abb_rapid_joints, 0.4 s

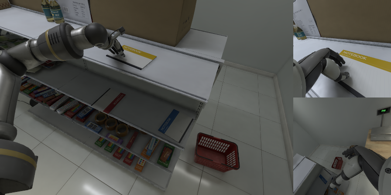R joints 124 48 -61 123 -88 90 -37, 388 -62 1536, 34 80 -49, 81 -51 -28, 81, tips 13 -10 103, 18 89 104, 3 90 105, -11 90 102, -24 88 86. L joints 33 101 -16 102 56 -84 109, 443 616 1349, 54 9 -84, 5 -100 -8, 26, tips 12 -20 104, 18 -58 105, 3 -59 105, -10 -59 102, -23 -61 92. Torso joints 357. Camera 340 -22 1691, 25 67 -70, 95 -30 5
T_ROB_R: MoveAbsJ [123.6,47.9,-61.1,123.0,-88.4,89.9,-36.7], vmax, fine, tool0;
T_ROB_R: g_MoveTo 80.6;
T_ROB_R: Set_thumb [12.5,-10.3,103.3];
T_ROB_R: Set_index [17.8,89.0,104.3];
T_ROB_R: Set_middle [3.3,89.6,105.3];
T_ROB_R: Set_ring [-10.6,89.9,102.2];
T_ROB_R: Set_little [-23.7,87.8,85.8];
T_ROB_L: MoveAbsJ [33.3,100.7,-15.9,102.3,55.6,-83.7,109.0], vmax, fine, tool0;
T_ROB_L: g_MoveTo 25.7;
T_ROB_L: Set_thumb [12.5,-20.1,104.2];
T_ROB_L: Set_index [17.6,-58.3,105.3];
T_ROB_L: Set_middle [3.5,-58.6,105.3];
T_ROB_L: Set_ring [-10.4,-58.9,102.1];
T_ROB_L: Set_little [-23.2,-61.2,91.7];
Set_torso [357.1];

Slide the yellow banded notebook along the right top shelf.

T_ROB_R: MoveAbsJ [123.7,48.0,-61.0,123.2,-88.2,90.0,-36.6], vmax, fine, tool0;
T_ROB_L: MoveAbsJ [14.1,98.5,3.9,99.5,54.0,-85.0,108.8], vmax, fine, tool0;
T_ROB_L: g_MoveTo 26.0;
T_ROB_L: Set_thumb [12.6,-19.8,104.3];
T_ROB_L: Set_index [17.6,-58.4,105.3];
T_ROB_L: Set_middle [3.5,-58.5,105.3];
T_ROB_L: Set_ring [-10.5,-59.4,102.2];
T_ROB_L: Set_little [-23.2,-61.0,91.7];
